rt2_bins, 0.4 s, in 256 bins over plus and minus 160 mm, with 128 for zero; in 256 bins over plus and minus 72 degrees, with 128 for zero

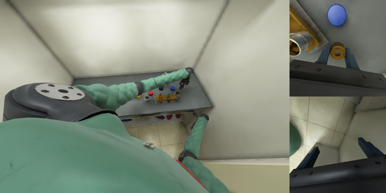R 732 -233 577, 0 0 -100, 95 -30 0, 110. L 890 86 877, 0 0 -100, 99 -11 0, 39. Base. Head 34 55. Camera 126 40 1677, 46 32 -83, 56 -83 -1

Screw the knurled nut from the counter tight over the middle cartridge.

0 128 128 129 128 128 128 0 75 152 171 128 128 140 187 128 128 128 128 128
